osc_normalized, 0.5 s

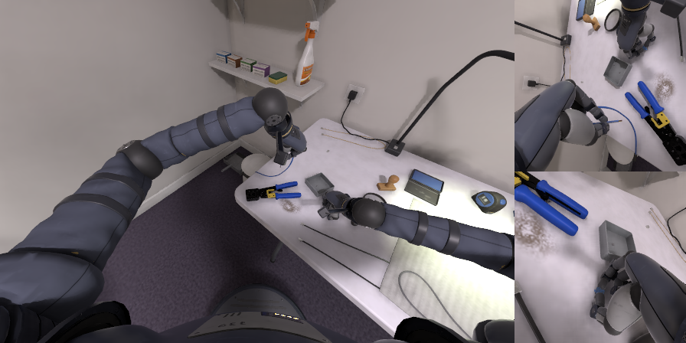R 441 -243 736, 0 0 -100, 100 7 0, 0, tips 18 35 106, 19 56 108, 6 44 66, -10 40 59, -21 40 53. L 516 -64 939, 29 24 -93, -21 96 18, 0, tips 14 -40 124, 17 -52 126, 6 -45 62, -10 -43 56, -22 -42 51. Base. Head 2 50. Camera 127 3 1323, 65 3 -76, 4 -100 0

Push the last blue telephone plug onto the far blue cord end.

[0.000, -0.001, 0.046, 0.000, 0.000, 0.000, 1.00, 0.000, 0.000, 0.000, 0.000, 0.000, 0.000, 0.000, 0.000, 0.000, 0.002, 0.011, -0.005, -0.003, 0.006, 0.001, 0.000, 0.000, 0.000, 0.000, 0.000, 0.000, 0.99, 0.000, 0.000, 0.000, 0.000, 0.000, 0.000, 0.000, 0.000, 0.000, 0.000, 0.000, 0.000, 0.000, 0.000, 0.000, 0.000, 0.000, 0.000, 0.000, 0.000]
